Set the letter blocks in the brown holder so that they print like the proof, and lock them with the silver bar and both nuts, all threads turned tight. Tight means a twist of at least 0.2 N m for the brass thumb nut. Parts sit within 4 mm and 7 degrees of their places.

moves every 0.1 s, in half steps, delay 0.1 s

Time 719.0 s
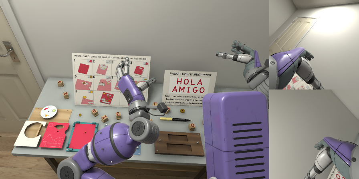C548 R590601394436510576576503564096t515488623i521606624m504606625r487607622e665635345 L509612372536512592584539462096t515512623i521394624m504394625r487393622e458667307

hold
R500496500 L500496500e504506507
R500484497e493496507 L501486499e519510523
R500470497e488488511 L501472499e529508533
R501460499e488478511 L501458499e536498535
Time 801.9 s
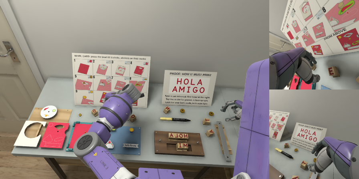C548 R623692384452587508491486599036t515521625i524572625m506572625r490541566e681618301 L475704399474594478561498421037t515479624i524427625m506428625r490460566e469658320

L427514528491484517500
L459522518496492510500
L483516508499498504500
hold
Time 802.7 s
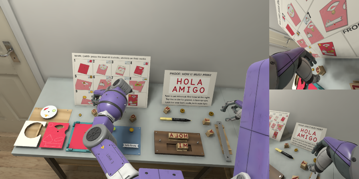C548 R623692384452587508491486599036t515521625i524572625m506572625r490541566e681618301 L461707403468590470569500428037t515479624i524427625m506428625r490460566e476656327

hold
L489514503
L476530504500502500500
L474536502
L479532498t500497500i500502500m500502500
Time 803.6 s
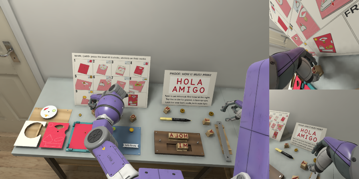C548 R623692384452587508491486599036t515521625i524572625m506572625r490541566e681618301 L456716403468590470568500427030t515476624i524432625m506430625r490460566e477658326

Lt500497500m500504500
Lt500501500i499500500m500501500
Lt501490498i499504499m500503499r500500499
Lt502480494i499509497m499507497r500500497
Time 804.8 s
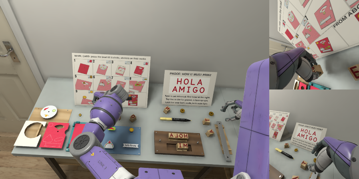C548 R623692384452587508491486599036t515521625i524572625m506572625r490541566e681618301 L462707400461590480546501411021t515471624i523436625m506435625r490459559e465656317

L579500455499586499500t501485496i499509498m500507498r500499498
L580500453499588499500t501486496i499508498m500506498e449468441
L579500455499588499500r500499499e456462448
L577500456499588499500t501487497i499507498e463462455
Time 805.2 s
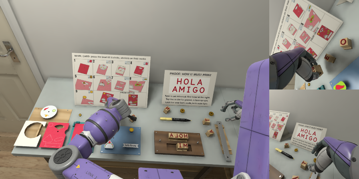C548 R623692384452587508491486599036t515521625i524572625m506572625r490541566e681618301 L475707393455590502497501400021t515472624i524436625m506435625r490458557e453652304

L576502455499586499500t501488497m500506498
L576498458499588499500t501489497m500505498
L574498459499588499500i499506498
L570498460500586497500
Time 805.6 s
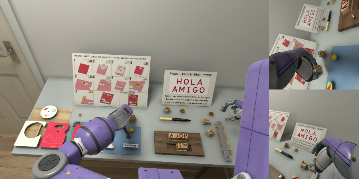C548 R623692384452587508491486599036t515521625i524572625m506572625r490541566e681617301 L493706383467590529433499426022t515472624i524436625m507435625r490457556e447645296

L570498460500586497500
L569496465501582499500t502487497i499507498
L569498467500582500500t502486496m499506498
L570498466499584499500
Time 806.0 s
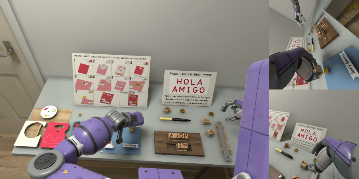C548 R623692384452587508491486599036t515521625i524572625m506572625r490541566e681617301 L509706376489590543403499477022t515472624i524436625m507435625r490457556e446642296

L573496466499588499500
L573496466499588499500
L576498466499588499500e545526565
L574498467500586500500
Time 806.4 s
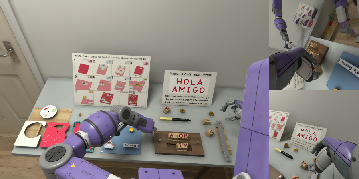C548 R623692384452587508491486599036t515521625i524572625m506572625r490541566e681617301 L524705368516590541407499538022t515472624i524436625m506435625r490457556e451646304

L574498467500588500500
L573498469500586500500
L574498470500584500500
L570498472500578500500e586506570
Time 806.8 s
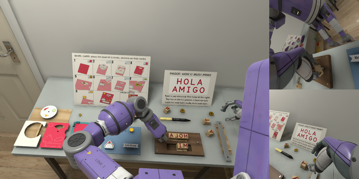C548 R623692385452587508491486599036t515521625i524572625m506572625r490541566e681618301 L539705361536590526441500581022t515472624i524436625m506435625r490457556e464652319

L561500474500568503500
L547506480500554503500
L533518485500538500500
L520530492500522500500
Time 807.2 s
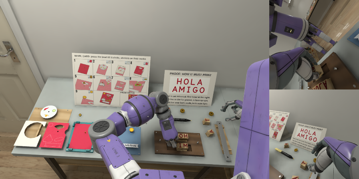C548 R623692385452587508491486599036t515521625i524572625m506572625r490541566e681618301 L553705355544590505490500600022t515472624i524436625m506435625r490457556e481653331

L509536497
L501528499
L500512500500500500500
L500502500
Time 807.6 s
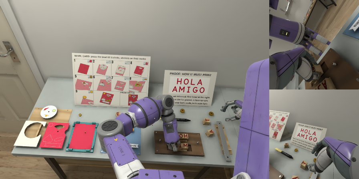C548 R623692385452587508491486599036t515521625i524572625m506572625r490541566e681618301 L556711353544590498504500600022t515472624i524436625m506435625r490457556e486656332

hold
hold
Lt500486497i499508498
hold
hold
